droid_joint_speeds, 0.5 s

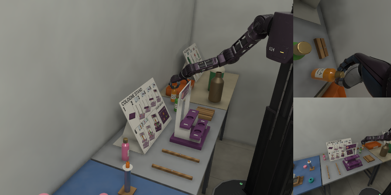R joints -5 42 4 65 2 -41 25, 348 -584 137, -22 -42 -88, 89 -46 0, 17, tips 12 23 105, 20 52 106, 6 54 105, -8 33 51, -17 33 47. Torso joints 909. Base. Camera 1143 901 816, -33 -84 -42, -94 35 4

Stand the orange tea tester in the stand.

[-0.75, 0.03, 0.25, 1.06, 0.01, -0.32, 0.07, 0.97, 0.000, 0.002, -0.002, 0.000, -0.003, -0.001, -0.002, -0.002, -0.002, 0.000, 0.002, -0.007, -0.001, 0.003, -0.005, 0.000, 0.000, 0.000, 0.000]
